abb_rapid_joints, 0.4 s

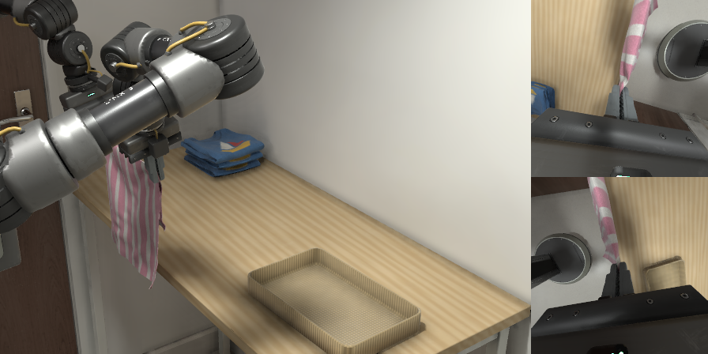R joints 114 21 -97 124 -70 3 112, 467 -79 270, 25 20 -95, 96 -15 22, 3. L joints 116 32 -103 119 -70 9 79, 502 164 270, 20 -17 -97, -96 14 -22, 3. Torso joints 762. Base. Camera -308 -1212 867, 63 66 -41, 73 -69 0
T_ROB_R: MoveAbsJ [114.3,21.4,-97.3,124.5,-70.4,2.6,112.3], vmax, fine, tool0;
T_ROB_R: g_MoveTo 3.0;
T_ROB_L: MoveAbsJ [116.0,32.1,-102.9,118.7,-69.9,8.8,79.0], vmax, fine, tool0;
T_ROB_L: g_MoveTo 3.2;
Set_torso [761.6];
Set_base [0.0,0.0,0.0];

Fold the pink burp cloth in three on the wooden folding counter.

T_ROB_R: MoveAbsJ [110.7,21.2,-100.2,124.5,-68.2,-1.4,111.0], vmax, fine, tool0;
T_ROB_R: g_MoveTo 5.6;
T_ROB_L: MoveAbsJ [112.5,31.7,-105.0,118.8,-68.0,5.3,78.6], vmax, fine, tool0;
T_ROB_L: g_MoveTo 5.2;
Set_base [-0.1,0.0,0.0];
